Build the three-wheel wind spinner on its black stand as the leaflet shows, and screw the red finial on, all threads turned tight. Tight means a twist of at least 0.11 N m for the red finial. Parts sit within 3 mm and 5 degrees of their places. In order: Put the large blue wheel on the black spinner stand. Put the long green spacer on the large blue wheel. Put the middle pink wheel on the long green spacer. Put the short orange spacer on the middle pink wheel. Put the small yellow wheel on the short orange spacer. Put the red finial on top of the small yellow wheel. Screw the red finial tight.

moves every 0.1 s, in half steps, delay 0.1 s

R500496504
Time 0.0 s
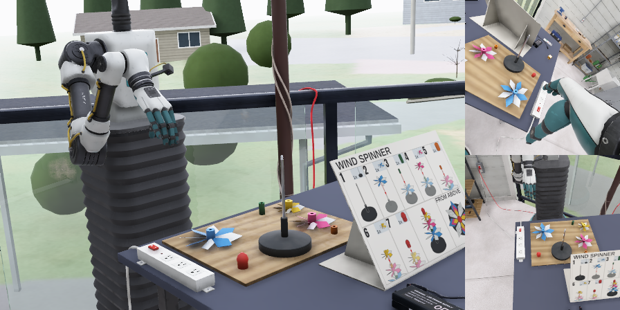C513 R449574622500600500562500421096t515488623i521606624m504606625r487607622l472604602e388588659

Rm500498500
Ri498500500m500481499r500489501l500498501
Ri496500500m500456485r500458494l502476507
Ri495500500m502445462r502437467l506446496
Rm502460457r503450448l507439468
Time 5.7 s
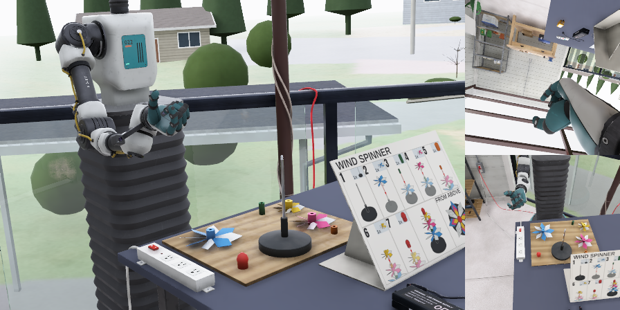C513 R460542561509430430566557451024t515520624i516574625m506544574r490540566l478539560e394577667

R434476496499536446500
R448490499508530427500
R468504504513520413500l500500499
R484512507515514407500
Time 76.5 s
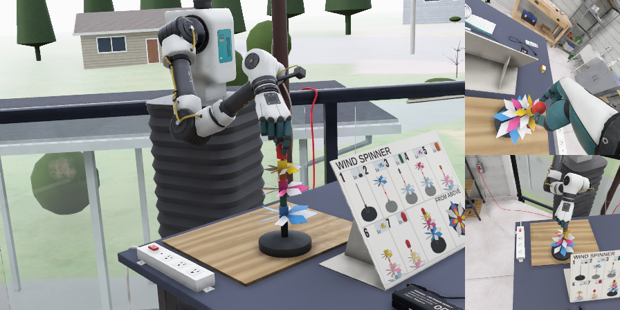C513 R526578590501600501514500401013t515527624i516567625m506544563r490542557l479540552e466575654

R498494504498556502500t500502500i500498500m500499501r501500501l500499500
Rt500499500i500501500l500499501
R496496504500480502500t501498500i501501500r500499501
R498496502500442502500
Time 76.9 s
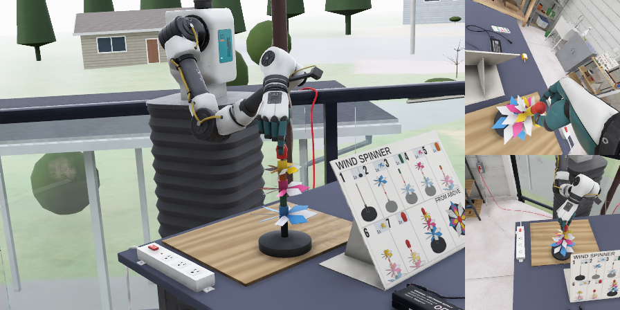C513 R526578590500600500483500401015t515526624i516568626m506543564r491542557l478540552e480575659

R498496502500410500500
R498496502500394500500
R500496504500388500500
R500496506500388500500
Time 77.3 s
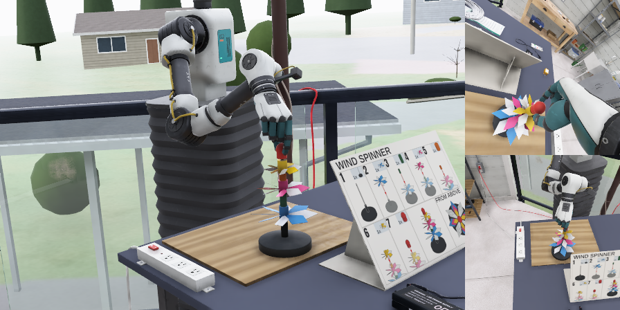C513 R526578590499600500542500409016t516525624i516569626m506543564r490541558l478540553e463574652

R502496506502388498500
R502494506502390498500
R502494504502394498500i500498499
R502494504502396498500
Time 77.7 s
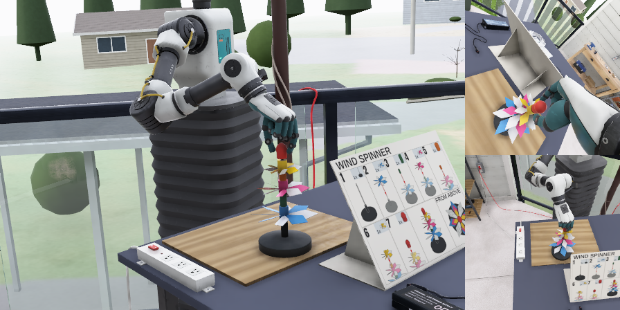C513 R526579590498600499592501461017t516525624i516570626m506543564r490541558l478540553e441559640

R502494502502396498500
R502494502502398498500
R502494502502410498500t499501500i499500500m500500510r500499508l501499507
R502496504500440498500t500506499i500496499m500500509r500499507l501499506
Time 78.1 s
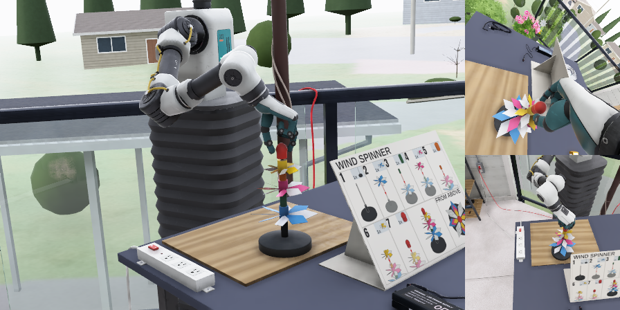C513 R526578590499600500596501528016t516525624i516569625m506543564r490541558l478540553e449554635

R500496504500490500500t500510498i500492498m500501503r500500503l501501502
R498496504500546500500t500511498i501490498m500500497r500500497l501501497
R496496504500584500500
R496496504498600500500t501511497m500500497r500500497l500500498
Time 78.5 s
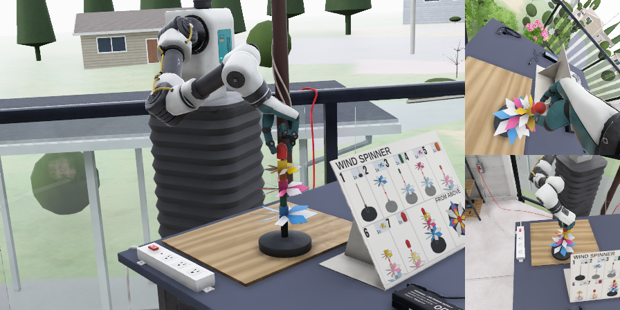C513 R526578590499600500597501525013t515527624i516567625m506543569r490540562l479540556e453554635

R500496504498600498500t502510498i501490498m500500497r500500497l500500498
R502496504500602498500t503509498m500500497l500500498
R502496504500604498500m500500497r500501497l500501498
R502496502500608500500
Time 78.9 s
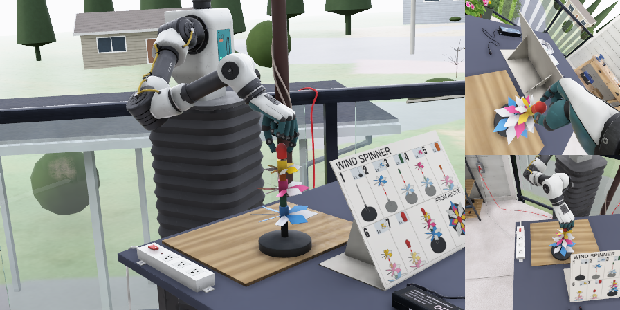C513 R526578590500600500591500459012t515528624i515568625m506543566r491540558l479540553e440556638

R500496502498608500500
R500496502498610502500m500501499r499501499l500501499
R500496502500614502500
R500496504500608502500
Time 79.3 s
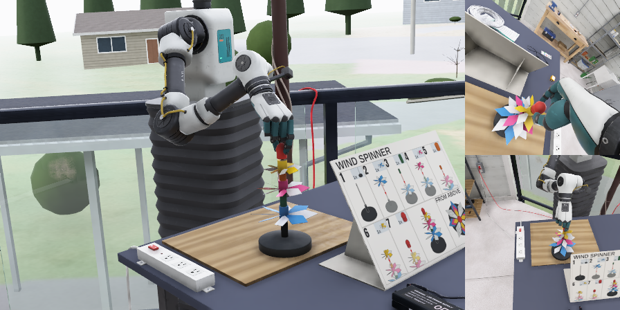C513 R526578590501600500540500409013t516528624i515567625m506544564r490542557l478541552e455571649

R500496504500594502500t500510498i501491498m500501499r500501499
R500496504498570504500t500505499i500496499r500501500
R500496504498542502500t501500500i500501500m500499500r500499500
R498496504500520502500t501498500i500503500m500499501r500499500
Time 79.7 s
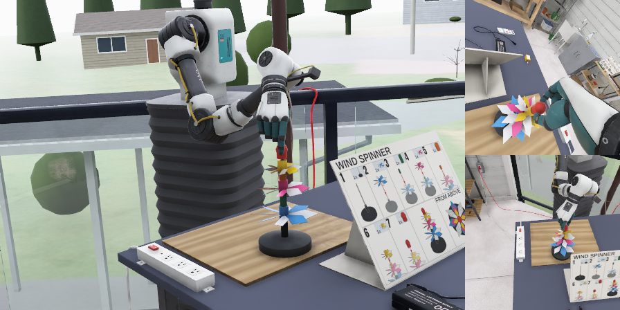C513 R526578590500600500484500401014t515527624i515567625m506545563r490542556l478542551e479575658

Rt501498500
hold
Ri500499500
Rt500499500m500500501r500500501l500499501
R500496504500494500500t500498500i500500501m500500505r500499502l501498503
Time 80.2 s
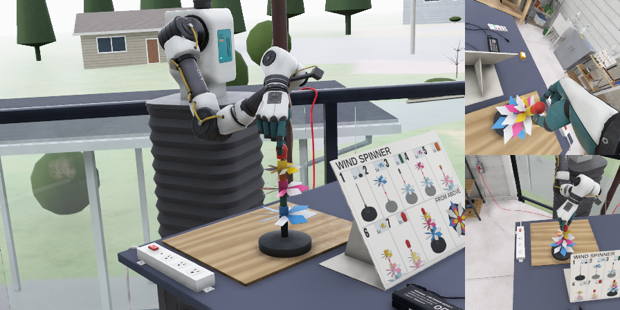C513 R526578590500600500479500402017t516525624i515570625m506544564r490541556l478542551e482574659

R500496502500468500500i500501500m500500506r500499505l501498503
R498496502500438500500
R496496502498410500500m500499503r500500504l500500502
R496496502500394500500m500499503r500501503l500500502
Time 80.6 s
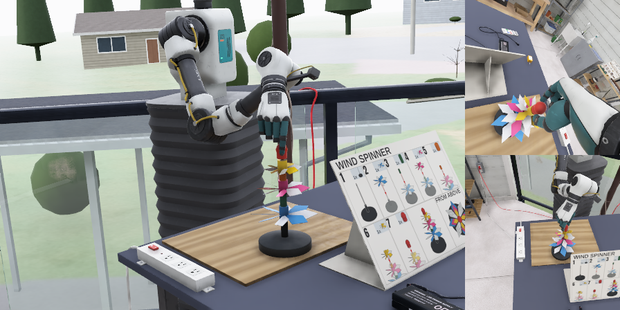C513 R526578590500600500499500400019t516523624i515570625m506544569r490540561l479539554e476575657

R498496502500388500500t499500500m500500502r500501503
R500494504500388498500m500500502r500500502l500500502
R502496506502390498500m500500502r500500502
R502494506502390498500m500501502l500500502
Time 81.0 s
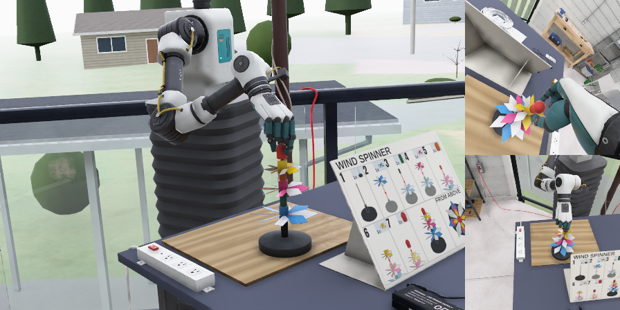C513 R525579589499600499565500424019t515523624i515570625m506543572r490541564l478539557e450568646

R502494504502394498500r500500501
R502494502502396498500l501500502
R502494500502398498500
R502496502502398498500
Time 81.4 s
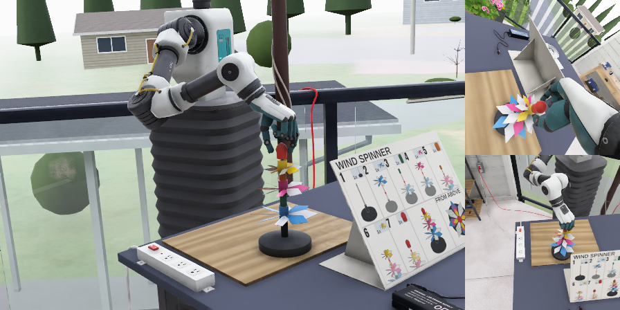C513 R525579590498600499599501486019t515523624i515571625m506544574r490541565l479539559e442555637

R502496504500412498500t500505500i500496500
R504496504500440498500
R500496504500490500500i500496500
R498496502500546500500t500502499i500499499
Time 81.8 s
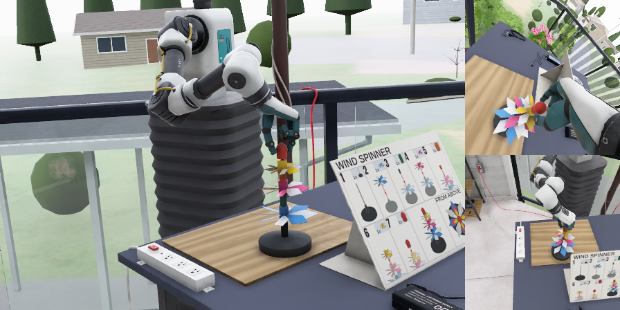C513 R526578590500600500590500543015t515526625i515568625m506544574r490541566l479539560e456553635

R496496502500586500500t500507498i500495499m500500498r500500499l500500498
R496496504500600500500t501511497i501491497m500500497r500500497
R500494506500600500500i501489498m500500497l500500497
R502494504498602500500t502508498m500500497r500500497
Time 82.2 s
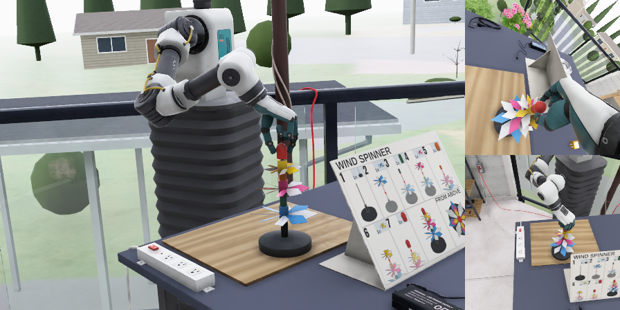C513 R526579590499600500600501500013t514528624i515568625m507544572r490541564l479539558e444554636

R502494504498604498500m500500497r500500497l501501498
R502494504498608498500m500500497l501501498
R502494504498608500500t502509498m500500497r500500497l500501498
R502494502498612500500m500500497l500500498
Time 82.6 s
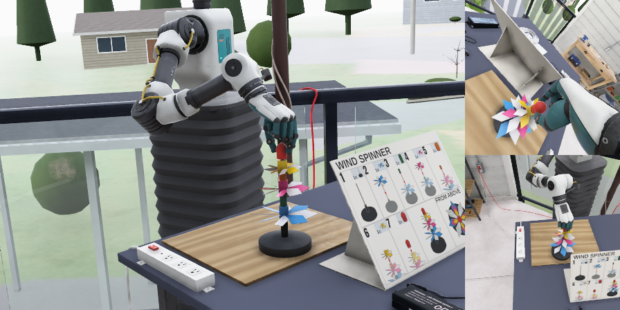C513 R526579590500600500577500437013t515528624i515567625m507544568r490541561l479540555e444563642

R500496502500614500500m500500497r500501497l500500498
R500494504500608502500
R502494504500596502500i501492498m500500498l500500498
R502494504498570504500t501505499i501496499m500500499l500500499
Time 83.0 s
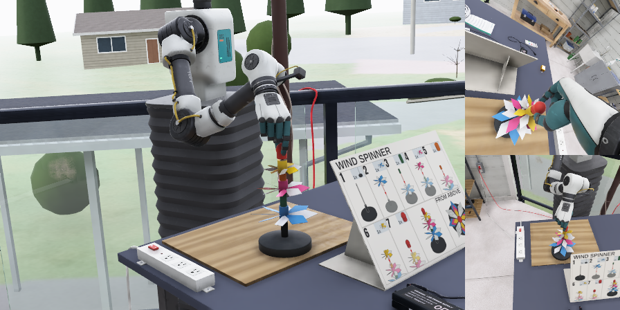C513 R526579590501600500514500401013t515527624i515566625m507544565r491541558l479540553e469575655

R500494504498542502500t501500500i501500500m500500501r500499501l500500501
R500494502500502502500t501497500i500502500
R498494502500460502500i500502500
R498496502500424502500
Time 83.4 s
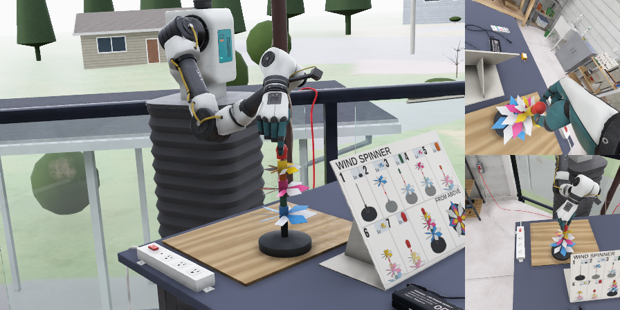C513 R526579590500600500483500401015t514525624i516568625m507544565r491541558l478540553e480575659

R498498504500400500500
R498496504500390500500
R500494504500388500500
R500496506502388500500m500500502r500500501l500500501
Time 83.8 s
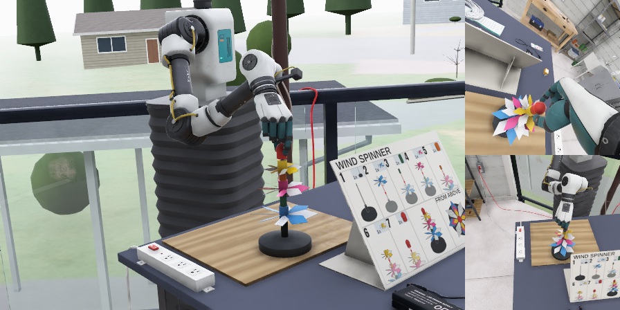C513 R526579589499600499541500409018t515524624i516569625m507544565r491540558l478540553e460573651

R502496506502388498500m500499505r500500502l500500502
R502496504502390498500t500499500i500501500m500500506l500500503
R502494502502396498500r500500502l500500502
R502494502502398498500i499500500r500500502l500500502
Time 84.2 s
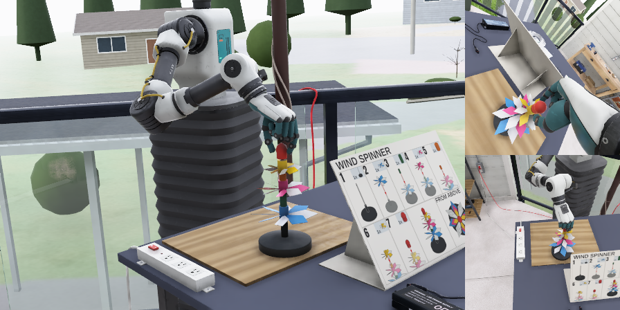C513 R526579590498600499592501461018t515524624i516570625m507543570r491540560l478540555e441558639

R502494502502398498500
R502496502502398498500t500504500i500496500m499500503r499500505l501499503
R502496504500424498500i500495500
R502496504500460498500t500504500
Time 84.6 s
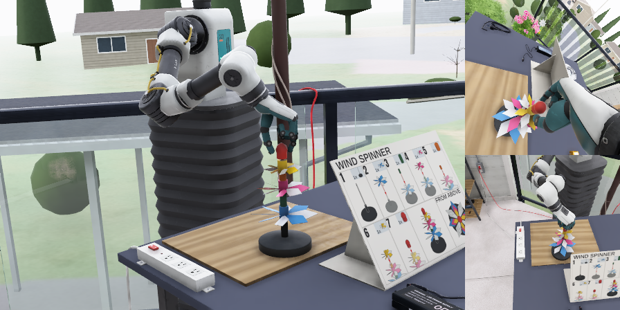C513 R526578590499600500596501528018t515524624i515570626m506544572r490540563l478540558e452554635

R498496504500520500500t500502500i500497499
R496496502500568500500t500506498i501493498m500500498r500500498l500500498
R496496504500594500500t500511497i501490497m500500497r500500497
R498496504500600500500t501510498l501500497
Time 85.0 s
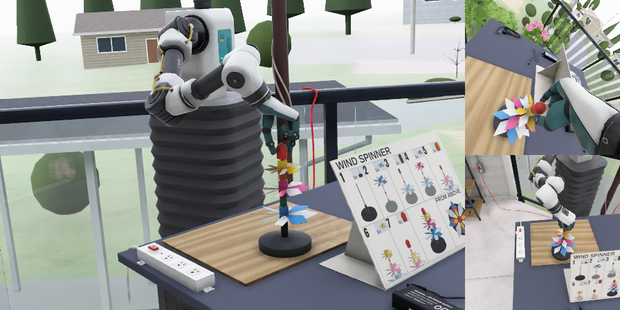C513 R526579590500600500597500525014t515526624i515567625m506544574r490540566l479539559e450554635

R500494504500602500500t502509498i501488497m500500497r500500497
R502494504498604500500m500500497r500500497l501501498
R502494504498606498500m500500497l500500498
R500494502498608498500m500500497r500500497l500500498
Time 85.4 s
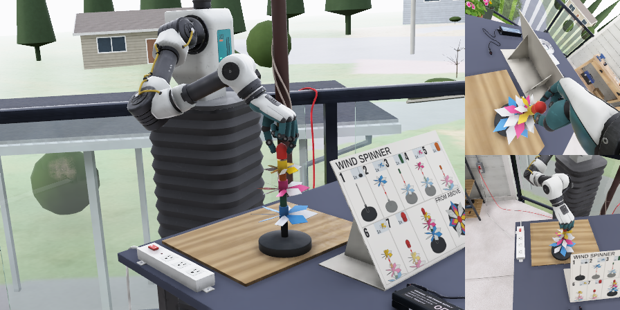C513 R526579590499600501591501459013t515528624i515567625m506544570r490540562l479540556e441558639

R500494502498612500500
R500494502498614502500i502489497m500500497r500501497l500501498
R500494504498612502500
R500494504498602502500t501510498i501490498m500500497r500501498l500501498
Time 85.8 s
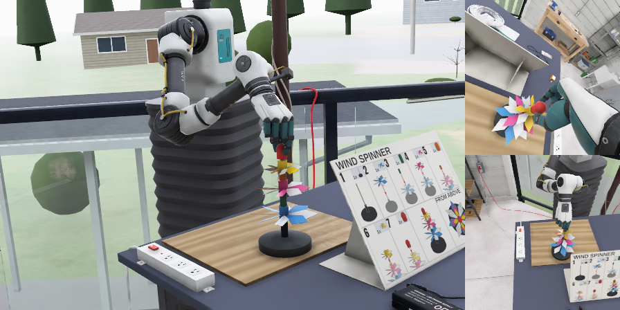C513 R526579590501600500541500409013t515527624i515566625m506544566r490540559l479540554e459573651

R500494504498584502500t501507498i501493498
R500494504500558502500t501502500i500498500m500500501r500500501l500500501
R498494504500534502500t501499500i500501500
Rt501498500i500502500
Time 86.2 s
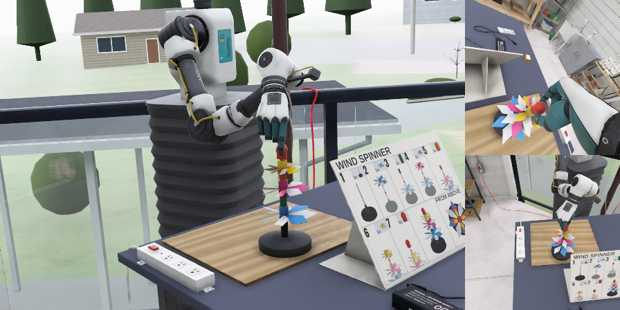C513 R526579590500600500485500401014t515526624i515566625m506544564r490541557l478541552e480575659

hold
hold
hold
R500496502500496500500
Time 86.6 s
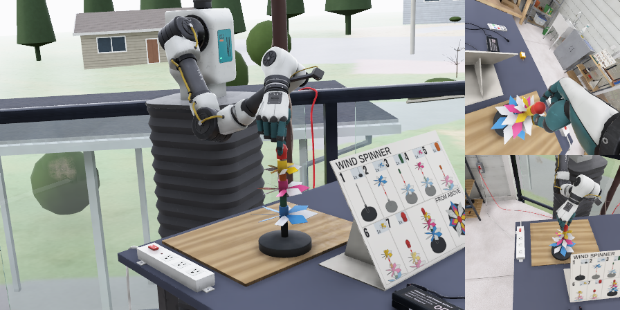C513 R526578590500600500479500402017t515525624i515569625m506544566r490541559l478541553e482574659

R500496502500470500500
R500496502500440500500
R498496502498412500500
R498496502500394498500
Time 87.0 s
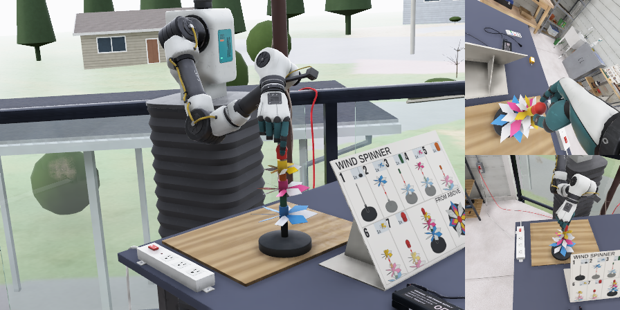C513 R526579590499600500504500400017t516524624i515569625m506544566r490541559l478541553e476575658

R498496504500388498500
R498496506500388498500
R500496506502388498500
R502494506502390500500i500501500m500500503r500500502l500500501
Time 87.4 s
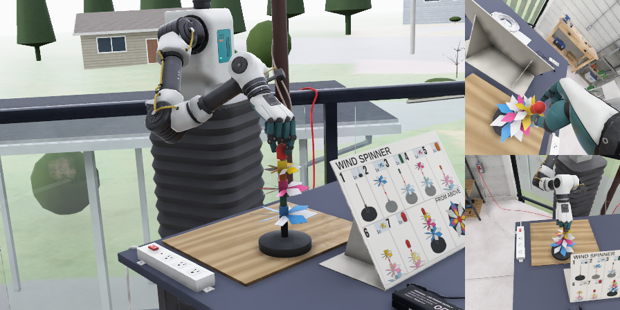C513 R526579590499600499571500429017t516524624i515569625m506544566r490541559l478541553e450568646

R502494504502392498500
R502494502502396498500
R502494502502398498500m500500501r500499501
R502494502502398498500l501499501
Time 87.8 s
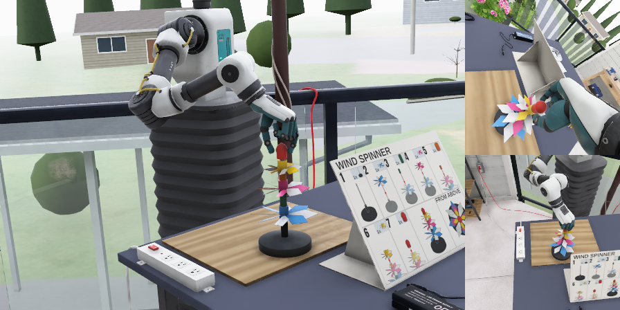C513 R526579590499600500600501493018t516524624i515570625m506544568r490541560l478541554e442555637

R502496502500408498500m500500506r500500505l501498505
R502496504500436498500t500504500i500495499m500500505
R500496504500482500500t499501500i499498500m500500504
R498496504500540500500t500499500i499500500
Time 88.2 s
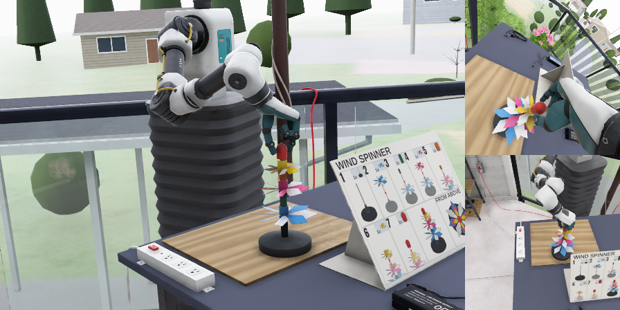C513 R526579590500600500590500544015t516526624i515568625m506543573r490540565l479539559e456553635

R496496502500582500500t500504499i501497499
R496496504500598500500t500509498i501491498m500500497r500500497l500500498
R498494504500600500500t500511498i501489498l501500497
R502494504498602498500m500500497r500500497
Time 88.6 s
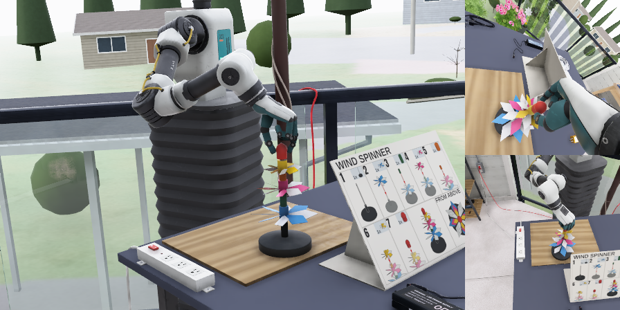C513 R526579590499600500600501494013t515528623i515568625m506543572r490540564l479539558e444554636

R502496502498604498500m500500497r500500497l501501497
R502496502498606498500t501508498m500500497
R500496502500608500500m500500497r500500497l500500498
R500496502500610500500m500500497r500500497l500500498
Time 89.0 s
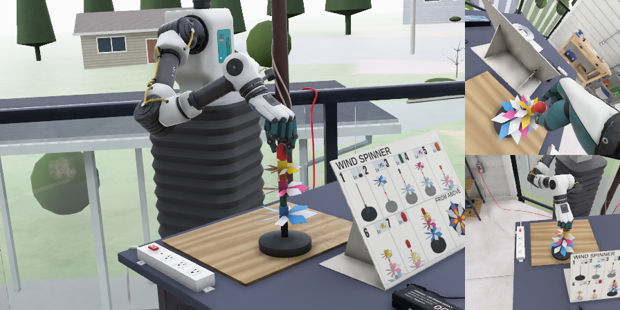C513 R526579590501600500572500431012t515528624i515567625m506543568r490540561l479540555e443563642

R500496502500614502500
R500496502498608502500m500500497r500501498l500501498
R500496504498594504500
R500496504500572504500t501505499i501496499m500500499
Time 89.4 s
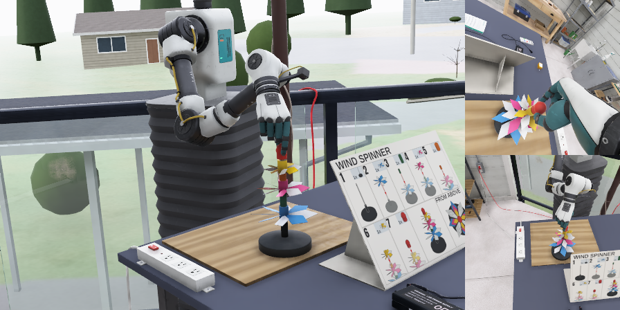C513 R526579590501600500507500400013t515527624i515566625m506543565r490541558l479540552e469575655

R498494502500544502500t501500500i501500500m500500502r500499501l500499501
R498494502500506502500t501498500i500502500m500500502
R498496502500464502500t501498500
R498496502500426500500t500499500
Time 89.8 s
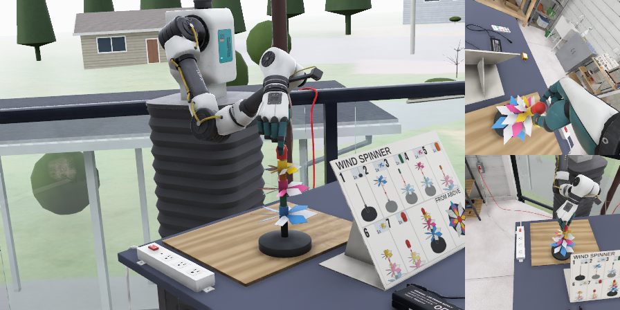C513 R526579590500600500486500401016t516525624i516568625m506543566r491540558l478539553e480575659

R498496502500402500500i500501500
R498496504500390500500
R500496504500386500500
R502496506500386498500
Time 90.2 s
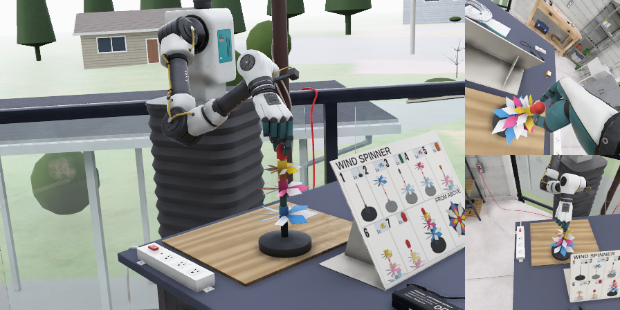C513 R526579589499600500548500412017t516524624i515569625m506543566r491540559l478539553e461573651

R502496506502388498500m500500503r500500502l500500502
R502496506502390498500t500499500i500501500m500500506
R502494504502394498500r499501504l500501504
R502494502502398498500m500500502r500501504
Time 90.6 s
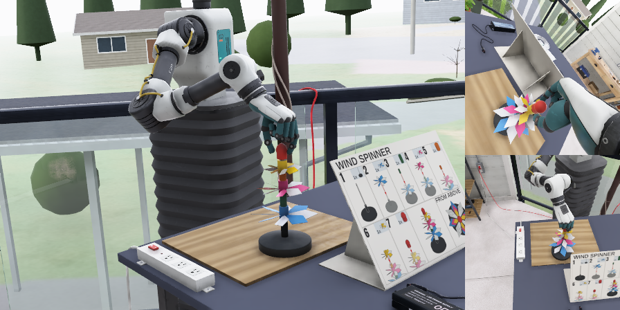C513 R526579590498600499595501468018t515524624i515570625m506543570r491540560l478539555e441558639

R502494502502398498500m500500501r500500503l501499502
R502496502502398498500t500503500i500496500m500500503r500500503l501499503
R502496504502422498500t500504500i500495500
R502496506500456498500i500498500
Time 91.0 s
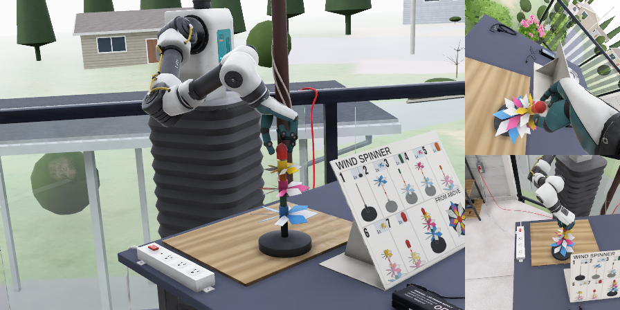C513 R526579590500600500594500534017t515525624i515570626m507543573r490540565l479539559e451554635

R500496504500512500500t500501500i500497499
R498496502500564500500t500505499i501494498m500500498r500500498l500500498
R496496504500594500500t500510497i501490497m500500497r500500497
R496494504498600500500t501510498m500500497l501500497
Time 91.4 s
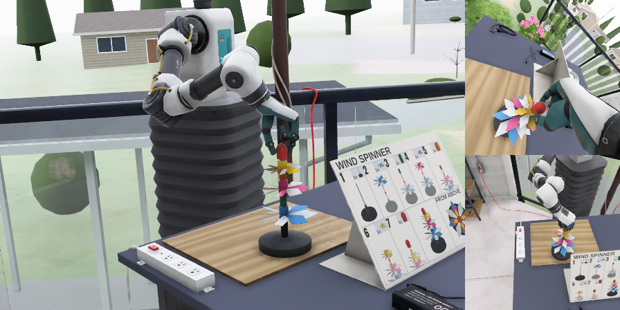C513 R526579590500600500598500519014t515527624i516567625m507543573r490541565l479539559e451554635

R500494504498602500500i501489497m500500497r500500497l501501497
R502494504500604498500m500500497r500500497
R502494504500606498500m500500497l500500498
R500494504498610498500t502508498m500500497r500500497l500500498
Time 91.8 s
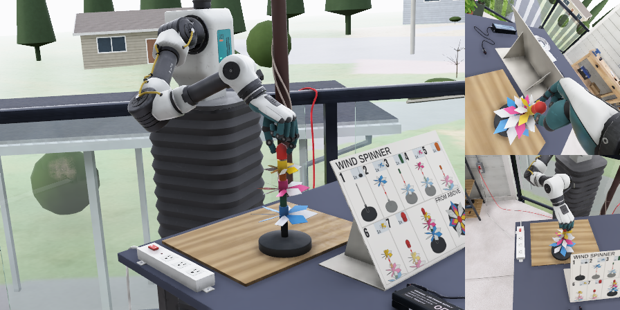C513 R526579590500600501588501453013t514528624i515567625m507543569r490541561l479540555e440557639

R502494502498614500500
R502494502498616502500m500500497r500501497l500501498
R502494504500614502500
R500494504498602502500t502510498i501491498m500500497l500501498
